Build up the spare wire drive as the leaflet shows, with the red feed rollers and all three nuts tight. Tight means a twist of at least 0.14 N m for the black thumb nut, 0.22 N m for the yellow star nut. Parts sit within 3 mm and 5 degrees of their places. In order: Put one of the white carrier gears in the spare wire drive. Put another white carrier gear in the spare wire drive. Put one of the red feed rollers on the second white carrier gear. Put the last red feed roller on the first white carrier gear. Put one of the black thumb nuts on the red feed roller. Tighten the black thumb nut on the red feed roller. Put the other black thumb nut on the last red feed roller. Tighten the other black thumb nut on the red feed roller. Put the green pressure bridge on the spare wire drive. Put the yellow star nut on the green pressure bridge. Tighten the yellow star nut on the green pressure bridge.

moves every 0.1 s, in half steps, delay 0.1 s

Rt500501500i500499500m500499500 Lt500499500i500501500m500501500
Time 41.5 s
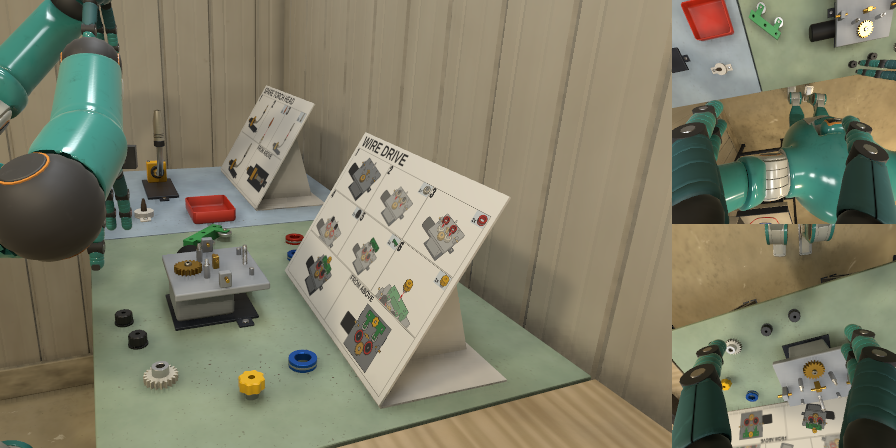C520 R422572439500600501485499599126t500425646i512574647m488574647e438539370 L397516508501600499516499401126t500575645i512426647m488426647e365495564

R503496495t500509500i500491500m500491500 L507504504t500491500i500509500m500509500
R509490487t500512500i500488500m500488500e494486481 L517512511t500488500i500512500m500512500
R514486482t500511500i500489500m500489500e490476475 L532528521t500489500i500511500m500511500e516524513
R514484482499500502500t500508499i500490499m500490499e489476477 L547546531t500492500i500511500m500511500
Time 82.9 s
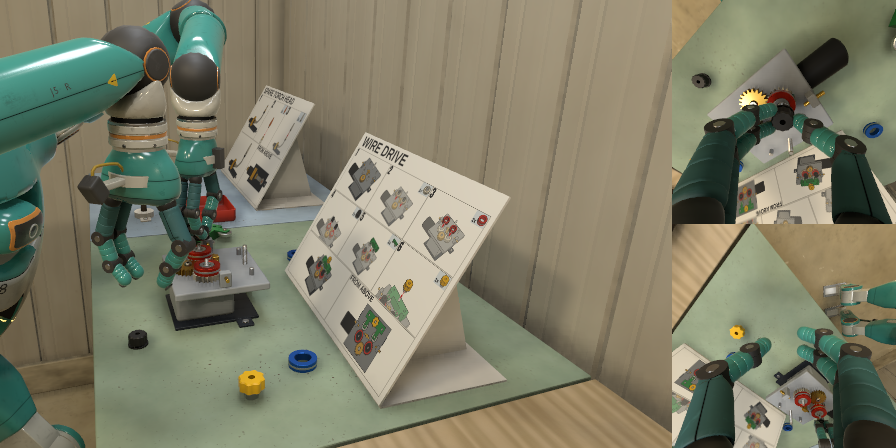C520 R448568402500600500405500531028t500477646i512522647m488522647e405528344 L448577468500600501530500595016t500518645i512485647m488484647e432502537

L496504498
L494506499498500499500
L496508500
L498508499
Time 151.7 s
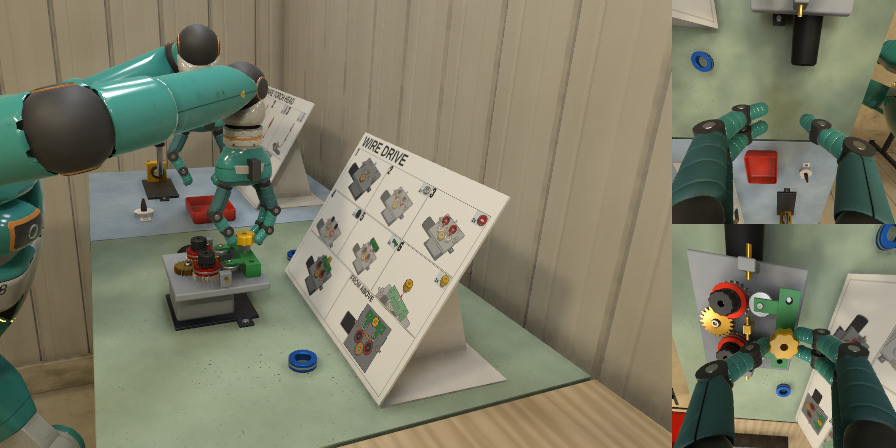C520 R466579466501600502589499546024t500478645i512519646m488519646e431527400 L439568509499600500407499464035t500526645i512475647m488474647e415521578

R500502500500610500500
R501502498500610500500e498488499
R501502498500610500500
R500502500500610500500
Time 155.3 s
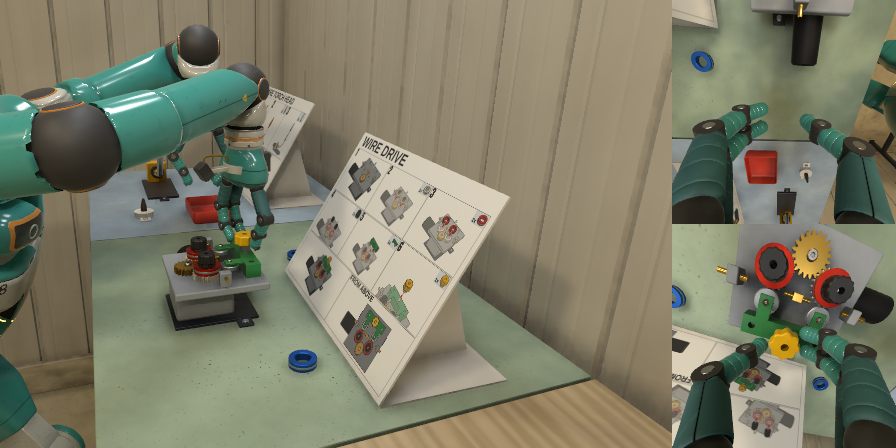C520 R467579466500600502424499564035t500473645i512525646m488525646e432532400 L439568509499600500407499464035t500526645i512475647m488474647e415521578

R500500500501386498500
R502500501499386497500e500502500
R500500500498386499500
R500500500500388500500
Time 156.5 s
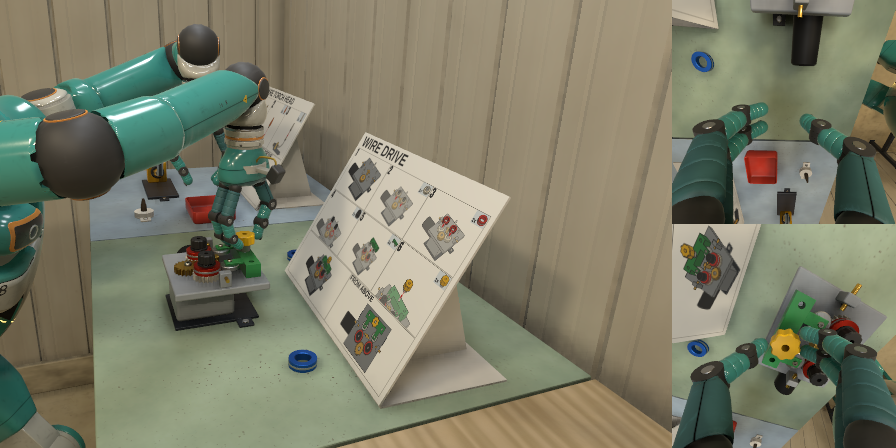C520 R467579466500600502436501423034t500474645i512525646m488525646e432534400 L439568509499600500407499464035t500526645i512475647m488474647e415521578

R503500499500594500500t500504500i500496500m500496500e498490499
R500500500500610500500t500504500m500499500
R501500498500614500500t500501500i500500501
R500500500502616501500t500504498i500498499m500494498
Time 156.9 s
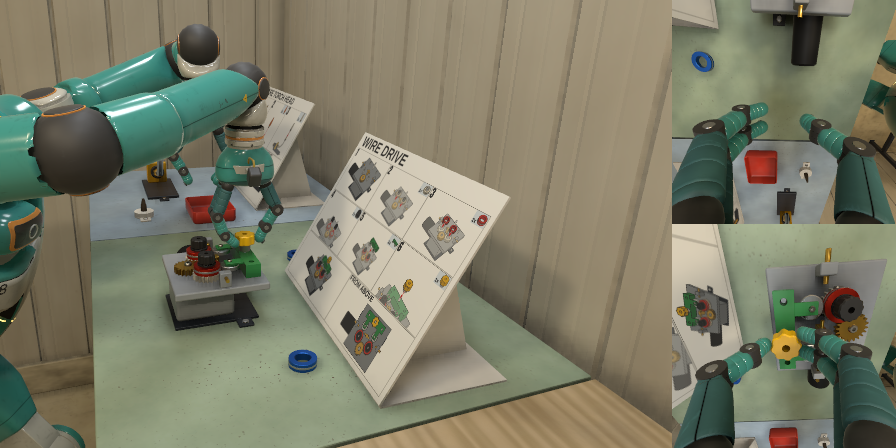C520 R467579466501600501404501474027t500478645i512521646m488523647e432533400 L439568509499600500407499464035t500526645i512475647m488474647e415521578

R500500500502616501500t500508497i500494498m500490497e500490500
R500500500499614502500t500509497i500493498m500490497
R500500500499614502500t500509497i500493498
R500500500500616500500t500510497i500492498m500490497e498490499
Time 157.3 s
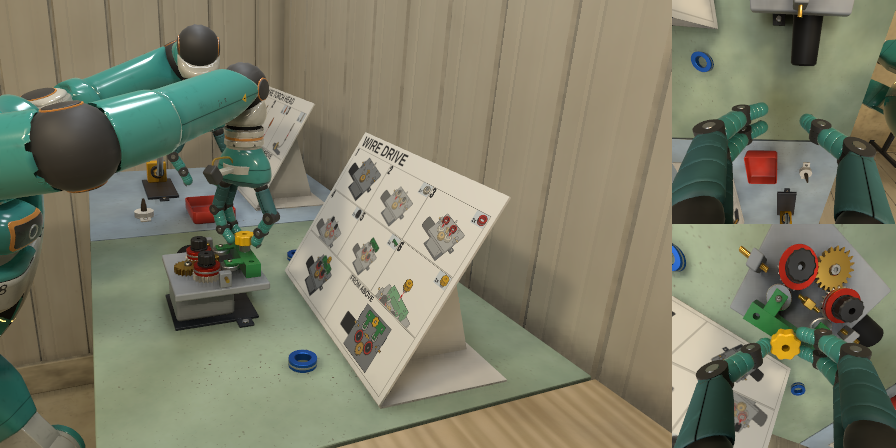C520 R467579466500600502418499557025t500479644i512521646m488521646e432532400 L439568509499600500407499464035t500526645i512475647m488474647e415521578

R500500500500616500500
R500500500500614500500
R500500500502614501500e500492500
R500500500502616501500
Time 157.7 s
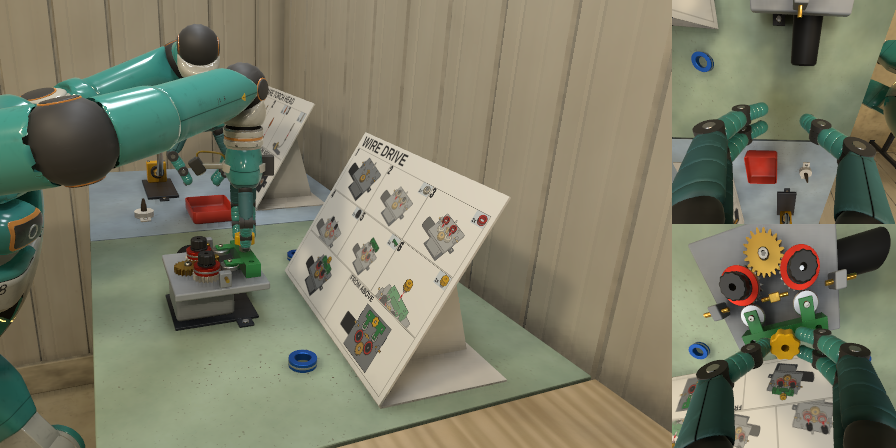C520 R467579466501600501491499600024t500479645i512520646m488520646e431531400 L439568509499600500407500464035t500526645i512475647m488474647e415521578

R500500500500616500500
R500500500499614502500e496484500
R500500500502614501500
R500500500500616500500
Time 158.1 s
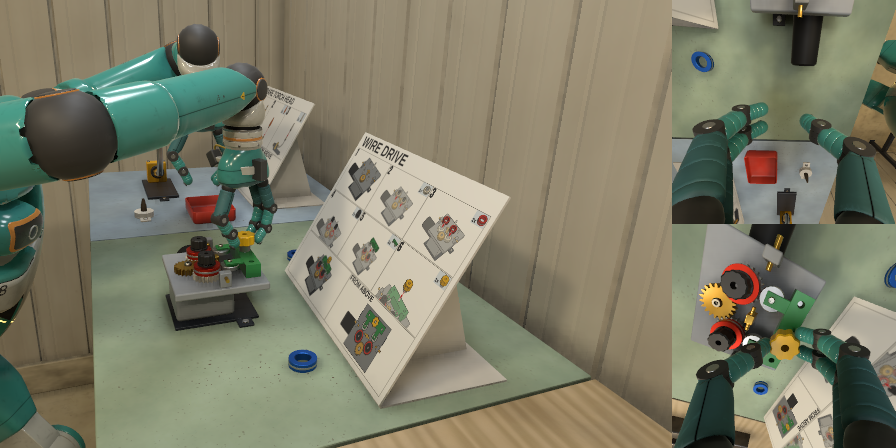C520 R466579466500600501571499571024t500479645i512520646m488520646e431528400 L439568509499600500407500464035t500526645i512475647m488474647e415521578

R502500501500616500500
R502500501500614500500e496484503
R502500501502614501500
R502500501502616501500
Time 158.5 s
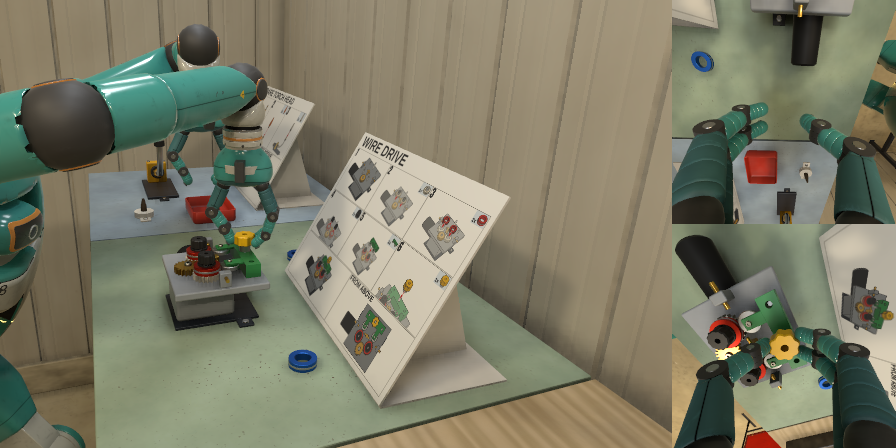C520 R466579466501600501600500491024t500479645i512520646m488520646e430526400 L439568509499600500407499464035t500526645i512475647m488474647e415521578

R502500501500616500500e498488504
R502500501499614502500
R502500501500614500500e493480505
R503500499500616500500
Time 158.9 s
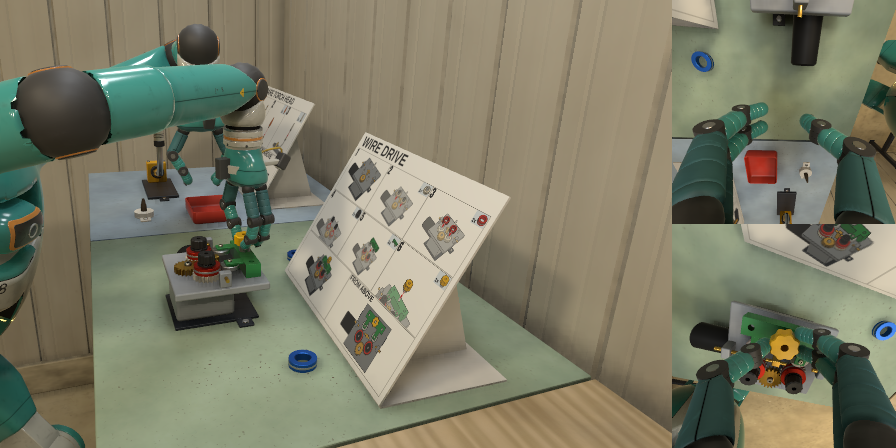C520 R466579466500600502557501418024t500479645i512520646m488520646e430523400 L439568509499600500407499464035t500526645i512475647m488474647e415521578

R503500499500608500500
R503500499500566500500
R503500499500522500500
hold
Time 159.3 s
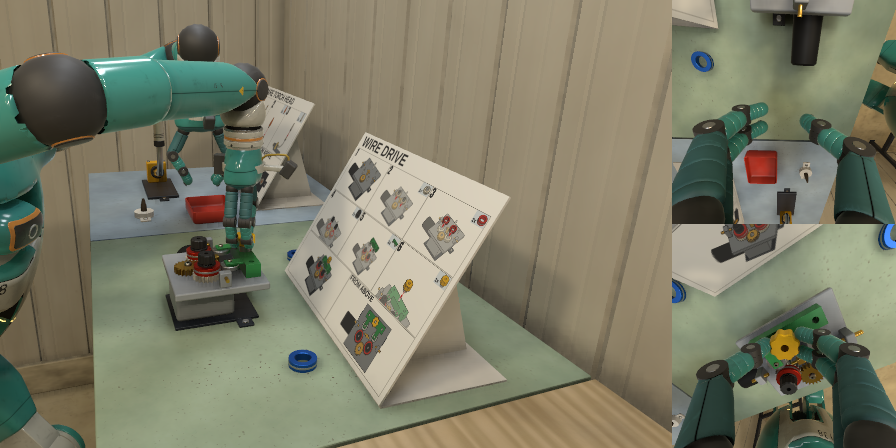C520 R466579466500600502488502401024t500479645i512520646m488520646e429520401 L439568509499600500407499464035t500526645i512475647m488474647e415521578

hold
R500500500500500500500
hold
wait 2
R503500499500490500500t500507498i500496499m500495499
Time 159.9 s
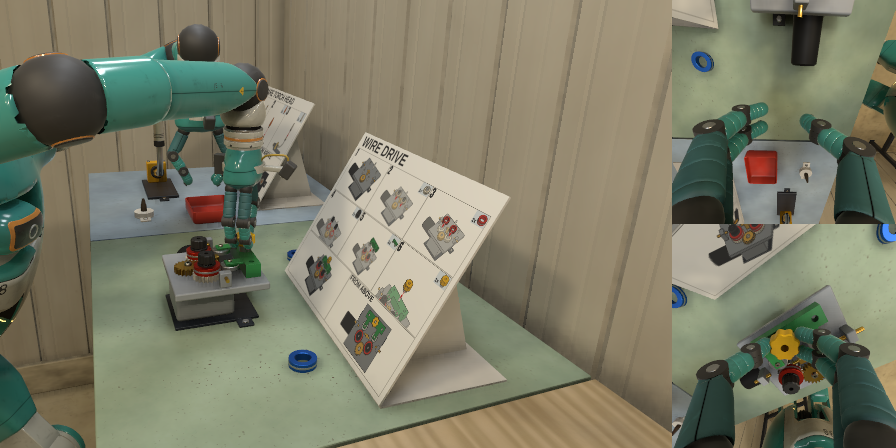C520 R466579466500600502486502401024t500479645i512520646m488520646e429520401 L439568509499600500407499464035t500526645i512475647m488474647e415521578

R503500499500474500500t500501500i500499500m500499500
R503500499498438499500t500499500i500501500m500501500
R502502501499404497500t500498500i500503500m500502500
R500502500500388500500t500497500i500503500m500503500e504514497
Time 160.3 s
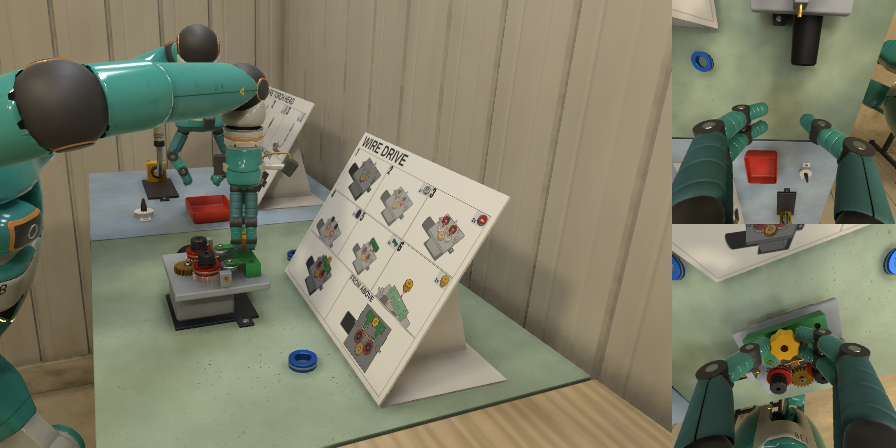C520 R467579466501600501520501402027t500477645i512520646m488522647e429522401 L439568509499600500407500464035t500526645i512475647m488474647e415521578

R498500499500386500500i500503500
R498500499500386500500
R500500500500386500500i500502500m500501500e503512499
R500500500500386500500m500501500
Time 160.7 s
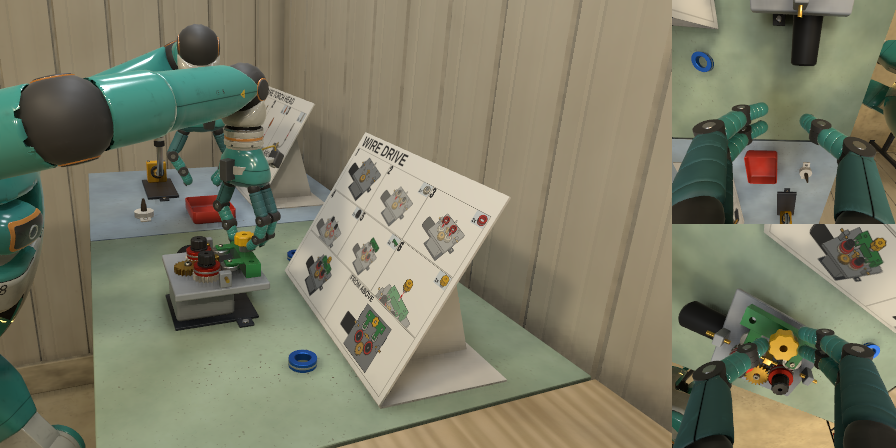C520 R466579466500600502588501452032t500474645i512523646m488524647e430525400 L439568509499600500407500464035t500526645i512475647m488474647e415521578

R500500500501386498500m500501500e502508496
R500500500501386498500i500501500
R501500498500386500500m500501500
R500500500498386499500e502510501
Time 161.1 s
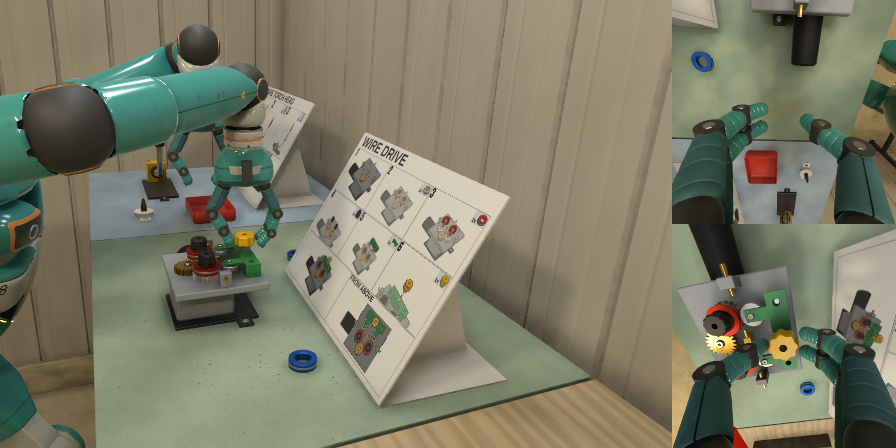C520 R467579466501600502593499536034t500474645i512525646m488525647e431527400 L439568509499600500407499464035t500526645i512475647m488474647e415521578

R502500501500386500500
R502500501500386500500e501504503
R500500500501386498500t500499500
R500500500501386498500
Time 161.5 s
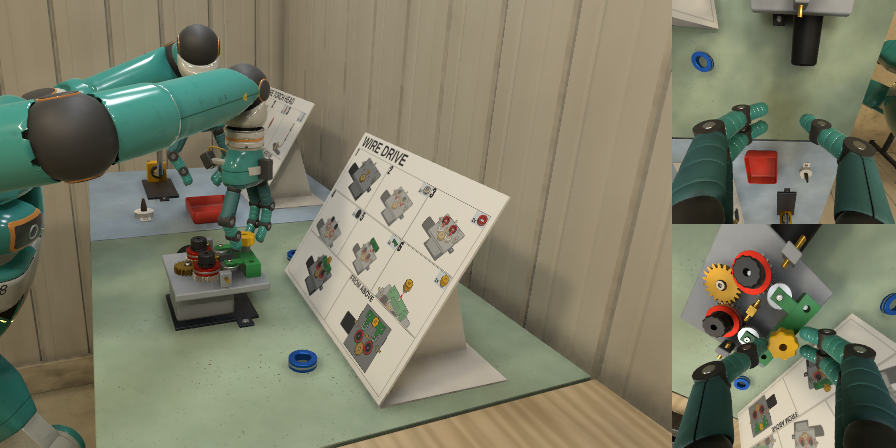C520 R467579466500600502533498594034t500474645i512525646m488525647e431530400 L439568509499600500407500464035t500526645i512475647m488474647e415521578

R500502500498386499500
R502500501498386499500e499502502
R499500502500386500500
R500498500500386500500
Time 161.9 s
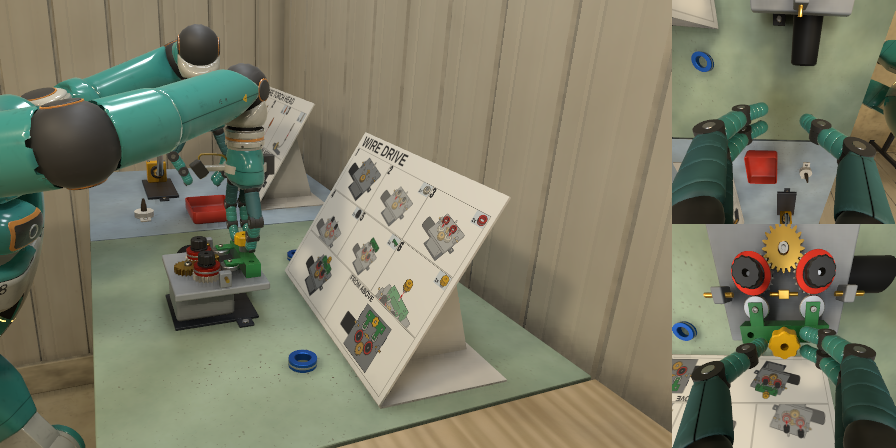C520 R467579466500600501449499586035t500473645i512525646m488525647e431531400 L439568509499600500407499464035t500526645i512475647m488474647e415521578

R500500500500386500500
R502500501501386498500e502506501
R501500503501386498500
R500500500499386497500
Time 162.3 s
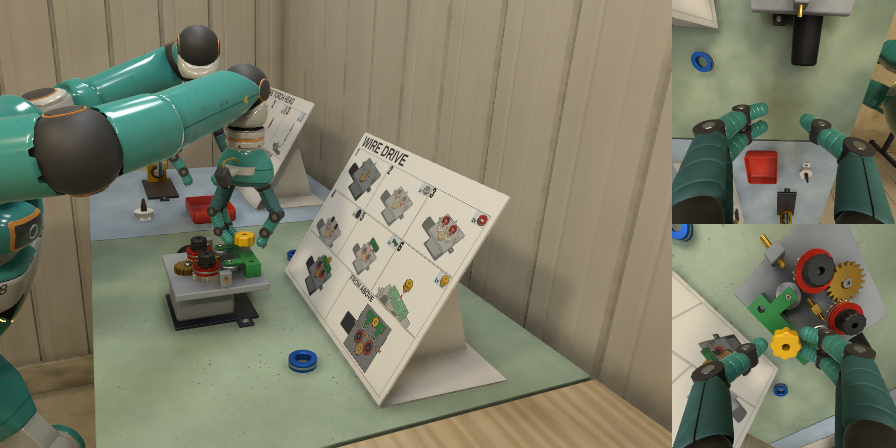C520 R467579466500600502401500516035t500473645i512525646m488525647e432533400 L439568509499600500407499464035t500526645i512475647m488474647e415521578

R500500500498386499500e498500499
R500500500500386500500
R499500502500394500500
R500502500500434500500
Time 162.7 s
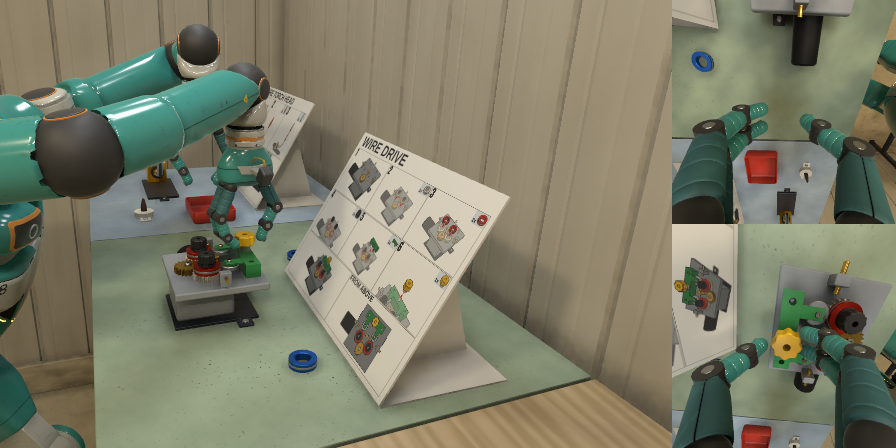C520 R467579466500600502423501436035t500473645i512525646m488525647e432534401 L439568509499600500407499464035t500526645i512475647m488474647e415521578

hold
hold
hold
R500500500500506500500t500505500i500495500m500495500
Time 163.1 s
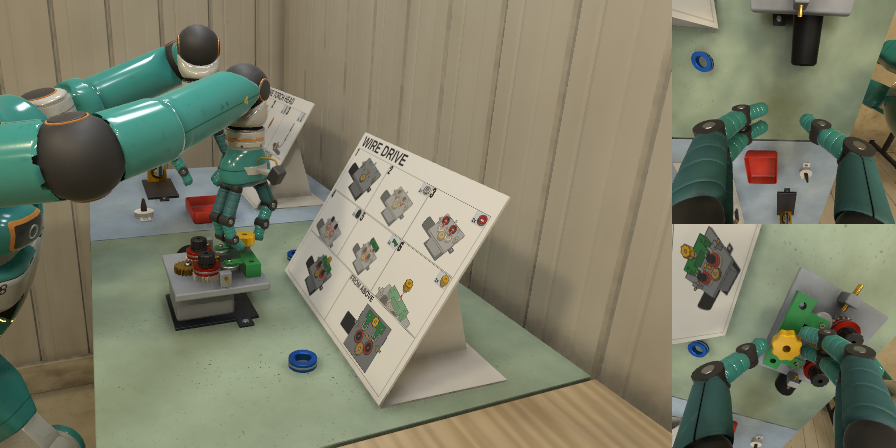C520 R467579466500600502437501422035t500473645i512525646m488525647e432535401 L439568509499600500407499464035t500526645i512475647m488474647e415521578

R500500500500518500500
R498500499500556500500t500505500m500495500
R501500498500594500500t500505500i500501500m500500499e499492497
R500500500500612500500t500501500i500499500m500499500
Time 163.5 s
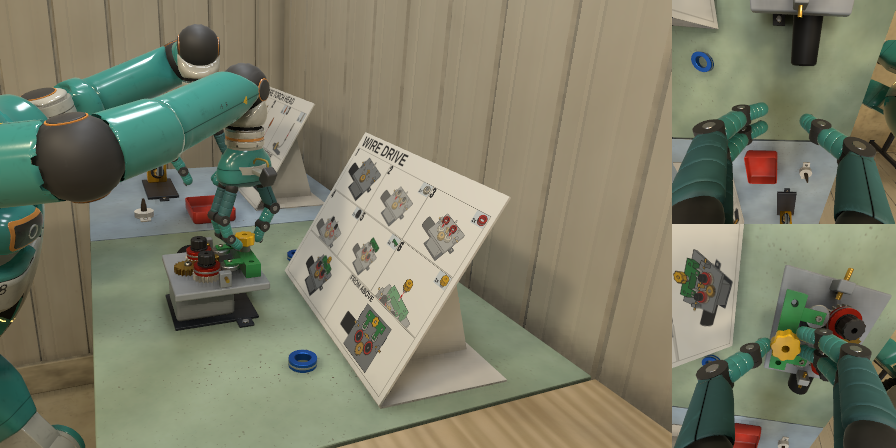C520 R467579466500600502416501445027t500478646i512521647m488522647e432535400 L439568509499600500407499464035t500526645i512475647m488474647e415521578

R500500500500614500500t500504499i500496499m500495499
R500500500500614500500t500508497i500491498m500491498e498490499
R499500497499616502500t500512496i500489497m500490497
R499500497501616503500
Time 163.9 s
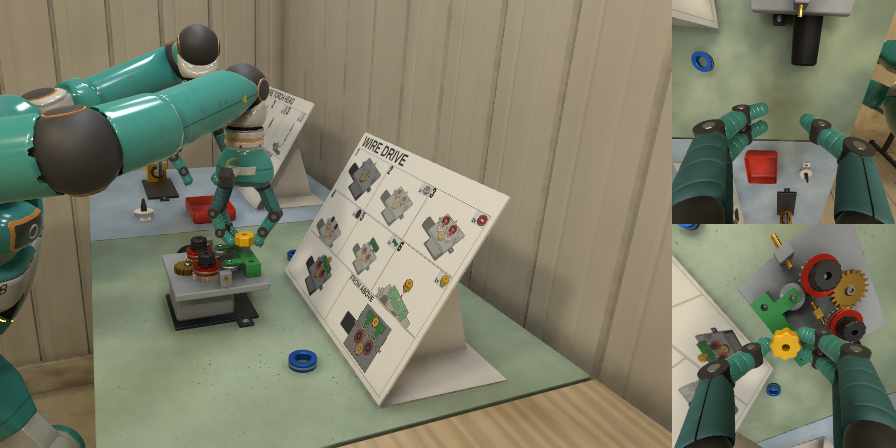C520 R467579466501600501404500528025t500479645i512521647m488520647e432533400 L439568509499600500407500464035t500526645i512475647m488474647e415521578

R499500497502614501500t500512496i500489497e501494498
R498500499500614500500
R498500499500616500500e498488499
R498500499499616502500
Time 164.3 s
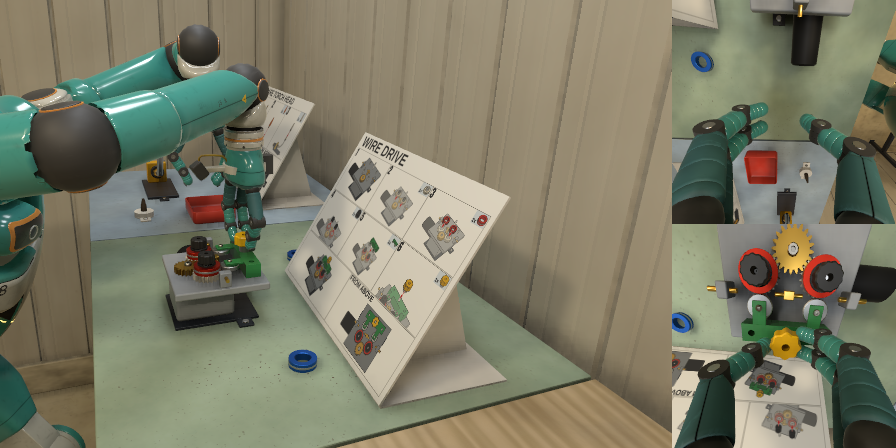C520 R467580466501600501460499592024t500479645i512521647m488520646e432532400 L439568509499600500407499464035t500526645i512475647m488474647e415521578

R498500499501614503500
R499500502502614501500e497490496
R499500502500614500500
R499500502500616500500
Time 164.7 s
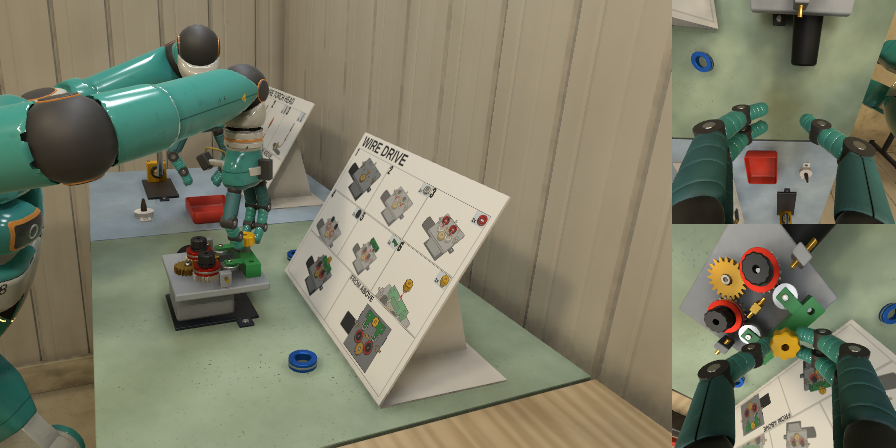C520 R466580465500600502545498589024t500479645i512521647m488519646e431530399 L439568509499600500407499464035t500526645i512475647m488474647e415521578

R499500502500616500500e496488498
R501500503500614500500
R501500503500614500500
R501500503502616501500e497486501
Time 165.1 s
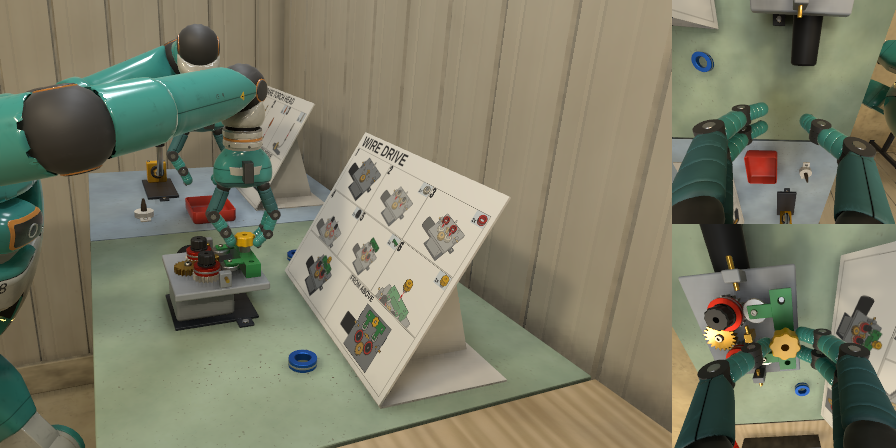C520 R466580466500600501597499523024t500479645i512521647m488519646e431528400 L439568509499600500407499464035t500526645i512475647m488474647e415521578

R502500501502616501500
R504500502500614500500
R504500502500614500500
R504500502500616500500e496484503
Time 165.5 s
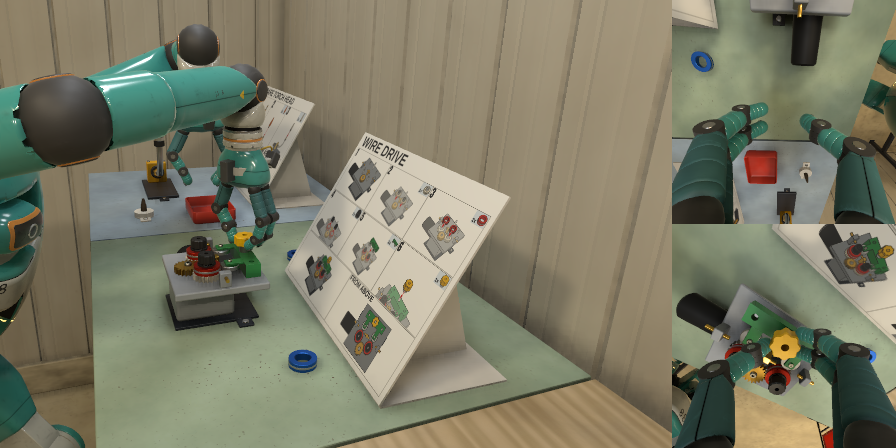C520 R466580466500600501580501440024t500479645i512521647m488519646e430525400 L439568509499600500407499464035t500526645i512475647m488474647e415521578

R504500500500616500500
R504500500500614500500
R504500500500606500500e495486502
R505500498500568500500
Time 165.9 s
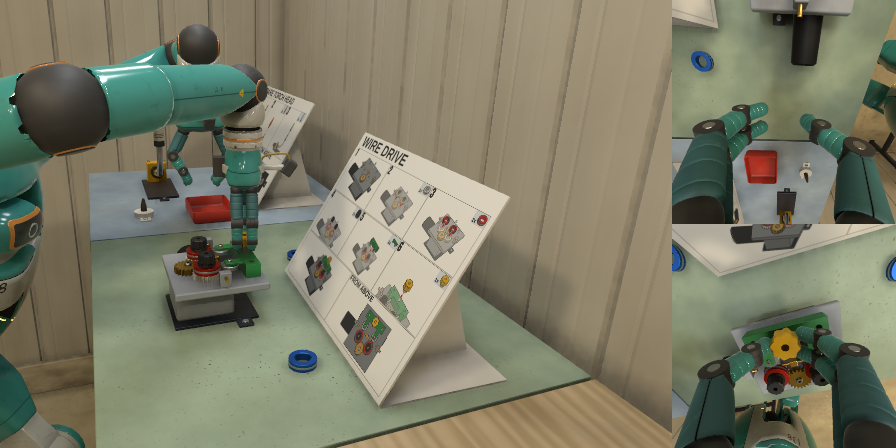C520 R466580466500600502507502400024t500479645i512521647m488519646e429523400 L439568509499600500407499464035t500526645i512475647m488474647e415521578

hold
R504500497500504500500
hold
R500500500
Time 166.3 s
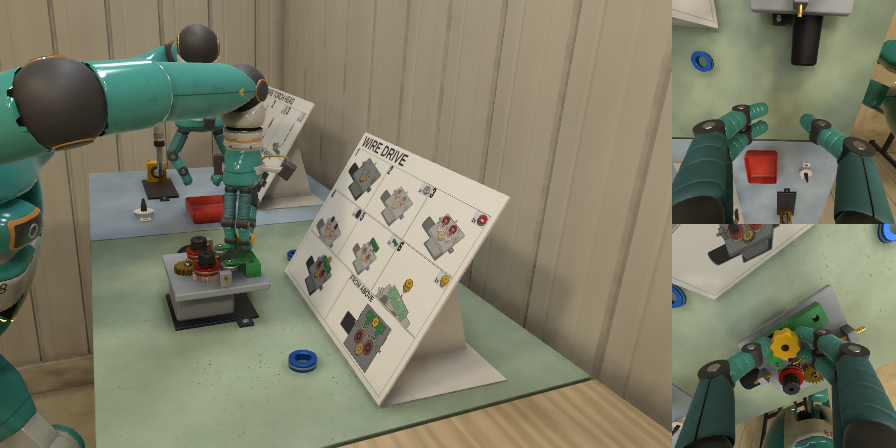C520 R466580466500600502486502401024t500479645i512521647m488519646e429521401 L439568509499600500407499464035t500526645i512475647m488474647e415521578

hold
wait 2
R503500499500490500500t500511496i500491497m500494499
R504500497500474500500t500505499i500496499m500498500
R504500497500438500500t500499500i500501500m500501500
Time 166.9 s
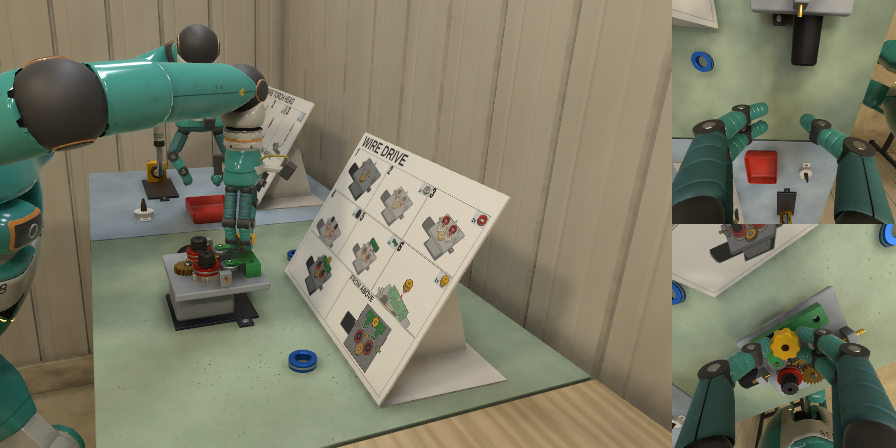C520 R466580466500600502492502400024t500479645i512521647m488519646e429521401 L439568509499600500407499464035t500526645i512475647m488474647e415521578

R504500497500404500500t500498500i500502500m500502500
R504502497501388498500t500497500i500503500m500503500e504510497
R501502498501386498500t500497500i500504500m500504500
R498500499499386497500
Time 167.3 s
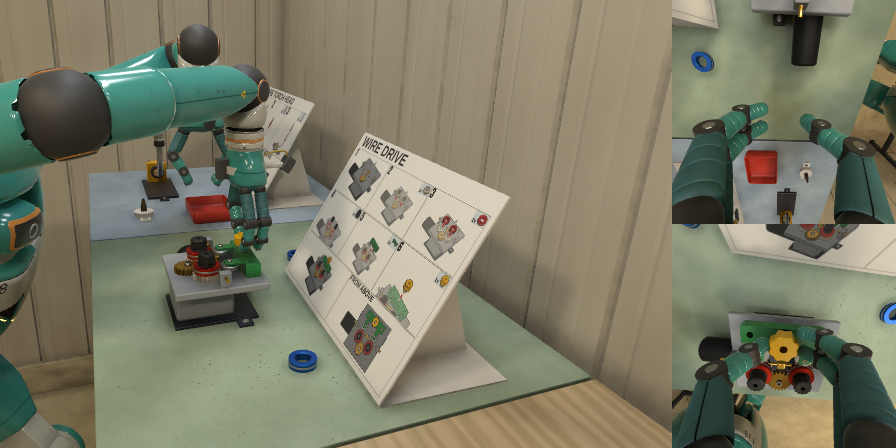C520 R467580466500600502559501420031t500475646i512523647m488522647e430524400 L439568509499600500407499464035t500526645i512475647m488474647e415521578

R498502499498386499500
R501500498500386500500e503510499
R501500498500386500500
R500498500500386500500m500501500
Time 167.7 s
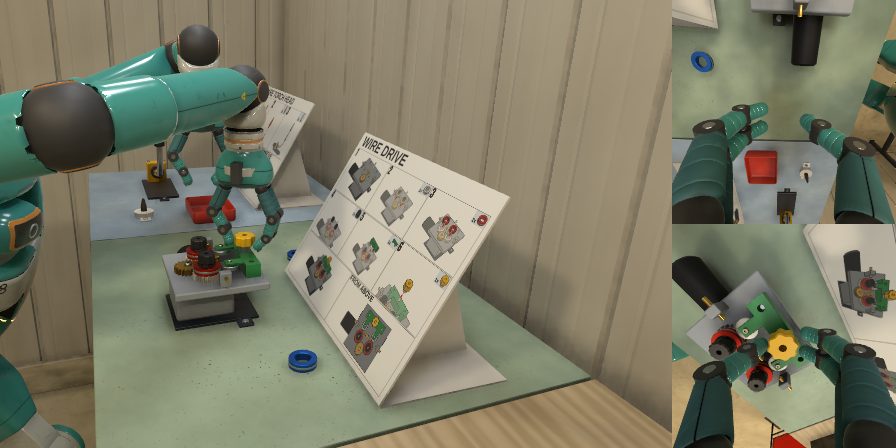C520 R467580466500600502600500493035t500473646i512526647m488525647e430527400 L439568509499600500407499464035t500526645i512475647m488474647e415521578

R502500501500386500500e500506500
R502500501501386498500
R500500500501386498500
R500502500498386499500
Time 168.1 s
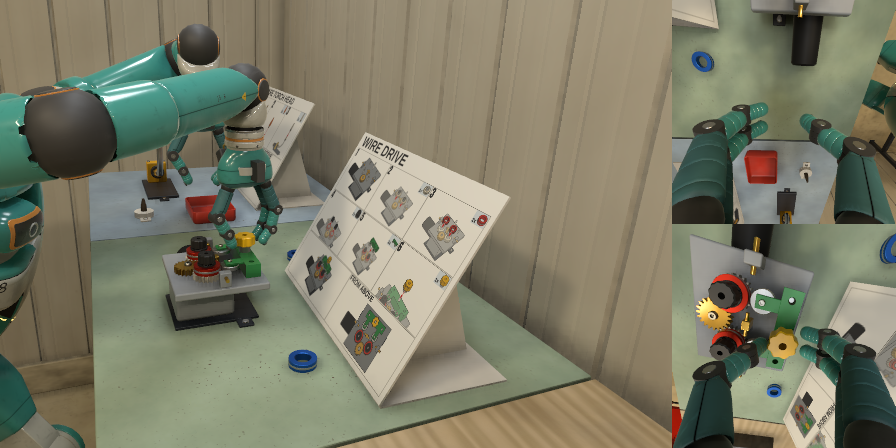C520 R467580466501600502569498572035t500473646i512526647m488525647e431529399 L439568509499600500407499464035t500526645i512475647m488474647e415521578

R502500501498386499500e501506503
R502500501500386500500
R500498500500386500500
R499498502501386498500e500504500
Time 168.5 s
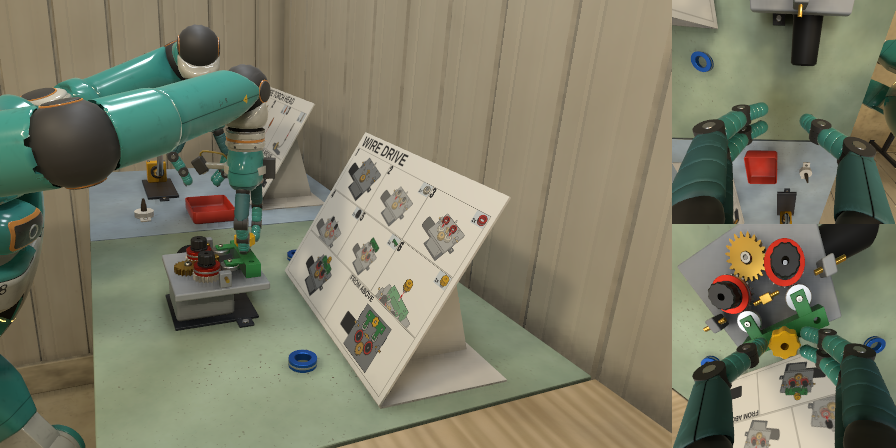C520 R467580466500600502490498599035t500473646i512526647m488525647e431531400 L439568509499600500407499464035t500526645i512475647m488474647e415521578

R499502502501386498500
R500502500498386499500
R500502500498386499500
R502498501500386500500e500502500
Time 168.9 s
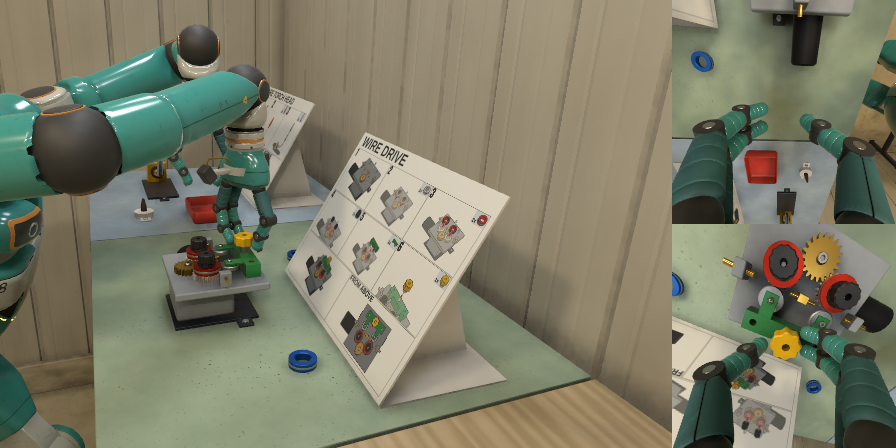C520 R467580466500600501417500556035t500473646i512526647m488525647e432533400 L439568509499600500407499464035t500526645i512475647m488474647e415521578

R500500500500386500500
R500500500501386498500
R499498502501386498500e500502500
R500500500498386499500
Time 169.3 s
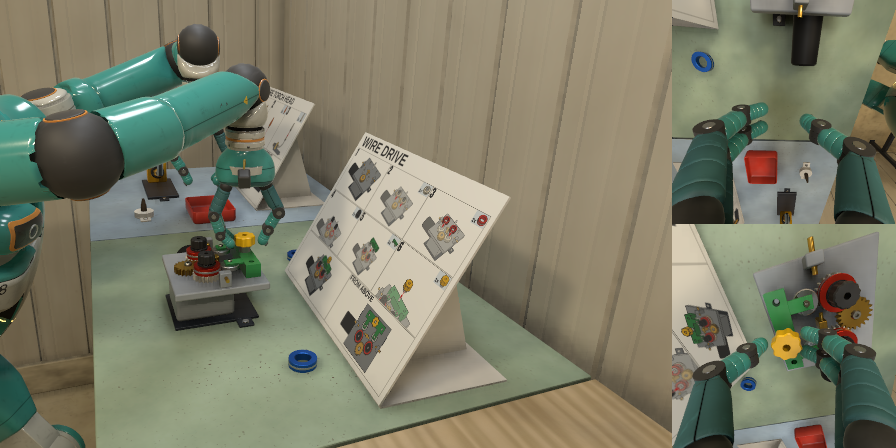C520 R467580466500600502404501473035t500473646i512526647m488525647e432534400 L439568509499600500407500464035t500526645i512475647m488474647e415521578

R500500500500394500500
R500502500500434500500
R500500500501476498500
R499500502
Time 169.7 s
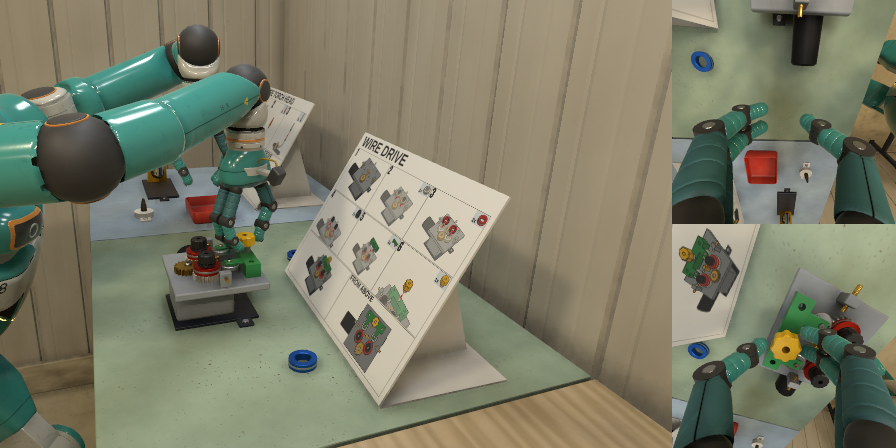C520 R467580466500600501437501422035t500473646i512526647m488525647e432535401 L439568509499600500407499464035t500526645i512475647m488474647e415521578

hold
R500500500500502500500t500505500i500495500m500496500
R500500500500506500500t500506500m500495500
R500500500500518500500t500506500i500495500m500495500
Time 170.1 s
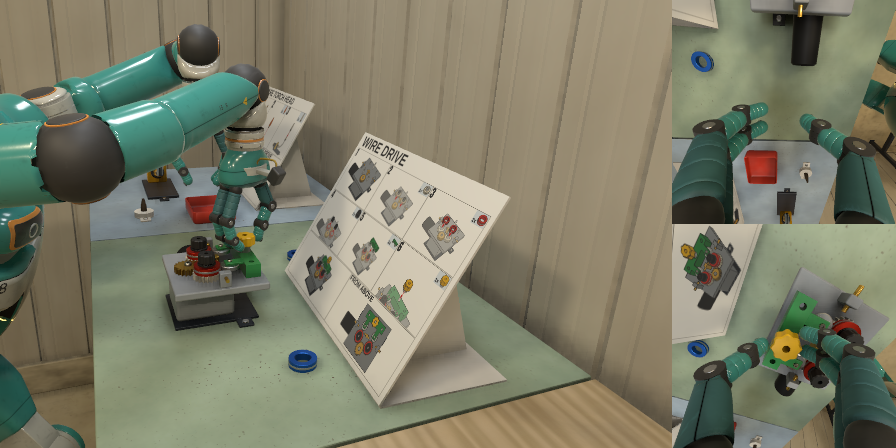C520 R467580466501600502437502422031t500476646i512524647m488524647e432535400 L439568509499600500407499464035t500526645i512475647m488474647e415521578

R500500500500556500500t500506500i500494500m500495500e500494500
R500500500499592502500t500506498i500496499m500496499
R500500500499608502500t500515494i500489496m500489496e498494499
R500500500500610500500t500523489i500482493m500482493
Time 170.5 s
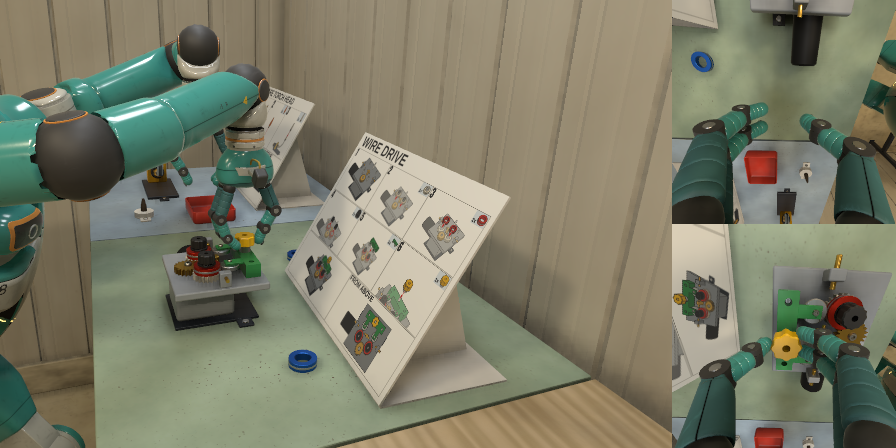C520 R467580466500600501407501462026t500479646i512521647m488522647e432535400 L439568509499600500407500464035t500526645i512475647m488474647e415521578

R498500499500610500500t500519492i500486495m500486495e499494497
R498500499502612501500i500486495
R497500501502612501500e499492497
R499500502500610500500t500520491i500484494m500485494
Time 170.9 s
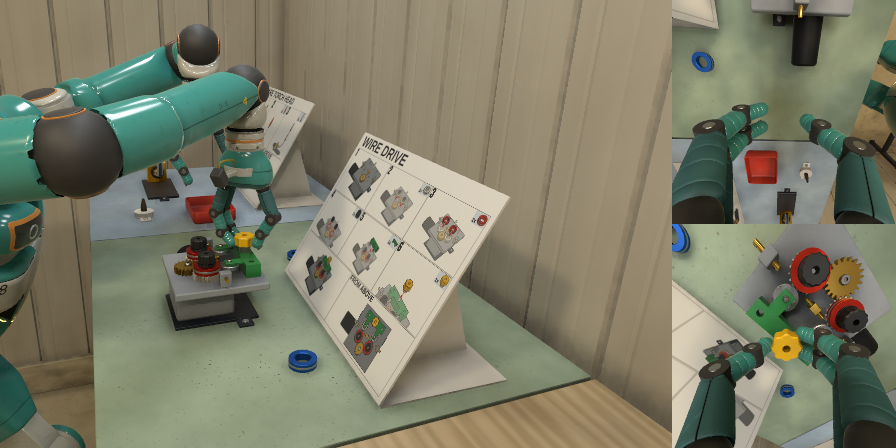C520 R467580465501600502410500544024t500480646i512521647m488521646e432534400 L439568509499600500407499464035t500526645i512475647m488474647e415521578

R499500502499610502500t500523489i500482493m500483493
R499500502502612501500t500524489i500481493m500482493e498488499
R499498502502612501500
R499498502500610500500i500482493m500483494
